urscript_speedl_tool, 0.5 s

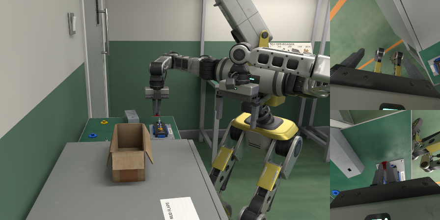R -35 441 1303, 0 100 0, 100 0 10, 9. L 226 314 864, 0 100 0, -73 0 69, 110. Base. Camera 503, 0 31 95, 100 -1 0

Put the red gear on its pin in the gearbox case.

speedl(in_tool([-0.207, 0.015, -0.031, 0.00, 0.00, 0.00]), a=5) # right
rq_move(254) # right
speedl(in_tool([0.000, 0.000, 0.000, 0.00, 0.00, 0.00]), a=5) # left
rq_move(0) # left
set_base([0.000, 0.000, 0.000])
